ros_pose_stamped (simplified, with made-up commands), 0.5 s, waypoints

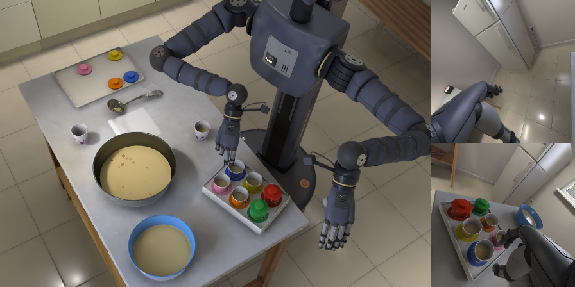R 411 54 125, 0 0 -100, 86 52 1, 42, tips 15 18 125, 23 75 126, 7 75 125, -10 40 66, -21 39 59. L 539 472 336, 0 0 -100, -85 -52 0, 96, tips 15 12 123, 21 -106 124, 4 -106 125, -13 -107 122, -28 -104 102. Base. Camera 1254 585 1522, -48 -34 -80, -66 75 8
right_pose: {position: {x: 0.4112, y: 0.0543, z: 0.1245}, orientation: {x: 0.492, y: 0.871, z: 0.003, w: 0.001}}
right_gripper: {position: 0.0418}
right_thumb: {thumb_x: 0.0147, thumb_y: 0.0181, thumb_z: 0.1248}
right_index: {index_x: 0.0233, index_y: 0.0752, index_z: 0.1256}
right_middle: {middle_x: 0.0065, middle_y: 0.0747, middle_z: 0.1251}
right_ring: {ring_x: -0.0097, ring_y: 0.0405, ring_z: 0.0663}
right_little: {little_x: -0.0211, little_y: 0.0390, little_z: 0.0594}
left_pose: {position: {x: 0.5391, y: 0.4724, z: 0.3358}, orientation: {x: 0.872, y: -0.490, z: -0.001, w: 0.000}}
left_gripper: {position: 0.0960}
left_thumb: {thumb_x: 0.0150, thumb_y: 0.0120, thumb_z: 0.1231}
left_index: {index_x: 0.0211, index_y: -0.1057, index_z: 0.1242}
left_middle: {middle_x: 0.0040, middle_y: -0.1062, middle_z: 0.1253}
left_ring: {ring_x: -0.0126, ring_y: -0.1069, ring_z: 0.1215}
left_little: {little_x: -0.0282, little_y: -0.1044, little_z: 0.1022}
base: {forward: 0.0000, left: 0.0000, turn_left: 0.000}

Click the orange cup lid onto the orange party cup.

right_pose: {position: {x: 0.4217, y: -0.1387, z: 0.1246}, orientation: {x: 0.603, y: 0.798, z: 0.001, w: 0.000}}
right_gripper: {position: 0.0415}
right_thumb: {thumb_x: 0.0148, thumb_y: 0.0177, thumb_z: 0.1248}
right_index: {index_x: 0.0233, index_y: 0.0751, index_z: 0.1256}
right_middle: {middle_x: 0.0066, middle_y: 0.0748, middle_z: 0.1251}
right_little: {little_x: -0.0214, little_y: 0.0394, little_z: 0.0590}
left_pose: {position: {x: 0.5391, y: 0.4723, z: 0.3359}, orientation: {x: 0.872, y: -0.490, z: -0.001, w: 0.000}}
